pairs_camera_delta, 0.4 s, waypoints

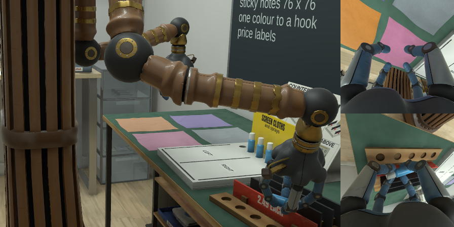R 280 217 1141, -10 81 57, 17 -55 82, 26, tips 0 -19 177, 23 -1 177, -2 27 177, -23 1 177. L 25 -73 1958, -4 97 23, 99 2 10, 60, tips 0 40 179, 40 0 179, 0 -40 179, -40 0 179. Base. Camera 548, 4 -97 -23

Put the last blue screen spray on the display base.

R: position x=-3 y=-32 z=+28 rotation rx=+0.2 ry=+0.0 rz=+0.0 grip=-15 thumb thumb_x=-2 thumb_y=+11 thumb_z=-6 index index_x=-18 index_y=+12 index_z=-11 middle middle_x=+13 middle_y=-20 middle_z=-11 ring ring_x=+15 ring_y=-10 ring_z=-8 | L: position x=+0 y=+0 z=+0 grip=+1 index index_x=+0 index_y=+0 index_z=+0 middle middle_x=+0 middle_y=+0 middle_z=+0 ring ring_x=+0 ring_y=+0 ring_z=+0 | base forward=+0 left=+0 turn_left=+0.0
